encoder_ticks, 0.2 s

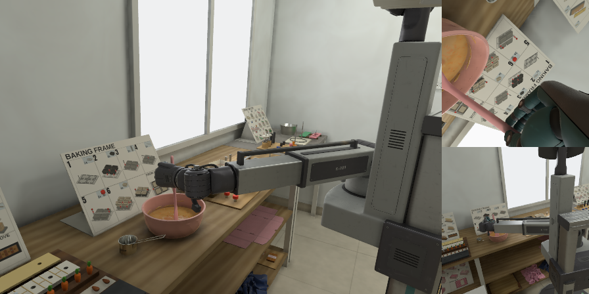R joints -69 90 204 -81 -83 -1, 500 559 218, 63 -77 -12, 76 64 -11, 3, tips 14 39 122, 23 57 122, 6 57 122, -8 29 65, -16 31 56. Torso joints 596. Base. Camera -259 1168 570, 65 -72 -25, -74 -68 4
1261,3066,204,1132,1107,2032,3,14,39,122,23,57,122,6,57,122,-8,29,65,-16,31,56,596,0,0,2048

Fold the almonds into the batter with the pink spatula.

1261,3066,204,1132,1107,2033,0,15,44,120,23,55,121,6,54,121,-8,29,65,-16,31,56,596,0,0,2048
